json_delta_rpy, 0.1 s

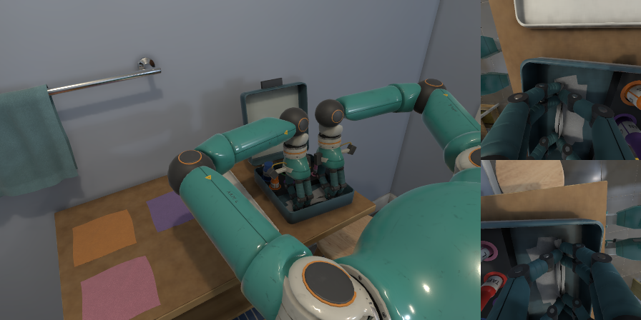R 412 -152 25, -15 2 -99, -97 17 15, 0, tips 0 -6 144, 12 7 146, -12 6 145. L 432 -49 25, -15 2 -99, 97 -18 -15, 0, tips 0 5 143, 12 -8 145, -12 -8 145. Camera -40 427 593, 71 -45 -54, -56 -83 -5

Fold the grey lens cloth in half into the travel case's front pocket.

{"right": {"position": {"x": 1.7, "y": 0.5, "z": -0.1}, "grip": 0.07, "thumb": {"thumb_x": 0.0, "thumb_y": -1.1, "thumb_z": 1.1}}, "left": {"position": {"x": 1.7, "y": 0.5, "z": 0.0}, "grip": 0.09, "thumb": {"thumb_x": 0.0, "thumb_y": 1.3, "thumb_z": 1.1}, "middle": {"middle_x": 0.0, "middle_y": 0.1, "middle_z": 1.0}}}
